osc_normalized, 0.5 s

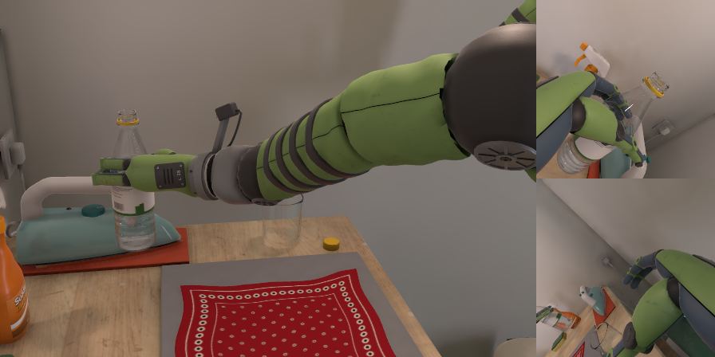R 715 -118 196, 10 96 -26, 99 -10 0, 105, tips 15 -19 143, 23 101 143, 6 101 144. L 838 381 222, 86 -43 -25, -45 -89 0, 54, tips 14 -7 147, 22 -74 143, 6 -78 144. Camera 187 957 543, 53 -76 -38, -81 -58 1

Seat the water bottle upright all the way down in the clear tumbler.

[0.000, 0.001, 0.000, 0.000, 0.000, 0.000, -0.79, 0.000, 0.000, 0.000, 0.000, 0.000, 0.000, 0.000, 0.000, 0.000, -0.139, -0.546, 0.052, 0.002, 0.000, -0.119, 0.36, 0.003, 0.006, 0.002, 0.000, 0.000, 0.000, 0.000, 0.000, 0.000]
